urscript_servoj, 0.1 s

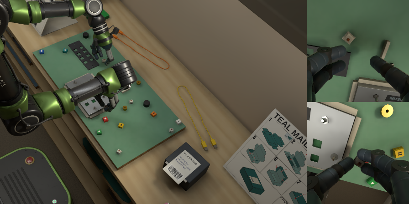R joints 1 -1 90 36 -105 69, 425 -166 83, 1 -1 -100, 42 -91 1, 6, tips 0 -14 145, 12 8 146, -12 11 146. L joints -12 16 66 40 -73 99, 550 52 66, -1 0 -100, 11 -99 0, 33, tips 0 26 145, 12 -24 147, -12 -24 147. Torso joints 804. Base. Camera -6 -851 1215, 42 42 -80, 80 -60 10
servoj([0.0201, -0.0210, 1.5777, 0.6338, -1.8398, 1.1967]) # right
rq_move(243) # right
set_thumb([0.000, -0.014, 0.145]) # right
set_index([0.012, 0.008, 0.146]) # right
set_middle([-0.012, 0.011, 0.146]) # right
servoj([-0.2077, 0.2796, 1.1483, 0.7001, -1.2654, 1.7318]) # left
rq_move(189) # left
set_thumb([0.000, 0.026, 0.145]) # left
set_index([0.012, -0.024, 0.147]) # left
set_middle([-0.012, -0.024, 0.147]) # left
set_torso([0.804])
set_base([0.000, 0.000, 0.0000])

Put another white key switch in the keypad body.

servoj([-0.1671, 0.0156, 1.5015, 0.6058, -1.8736, 1.0812]) # right
rq_move(255) # right
set_thumb([0.000, -0.009, 0.143]) # right
set_index([0.012, 0.005, 0.145]) # right
set_middle([-0.012, 0.006, 0.145]) # right
servoj([-0.1816, 0.3048, 1.0837, 0.6907, -1.1513, 1.7877]) # left
set_index([0.012, -0.025, 0.147]) # left
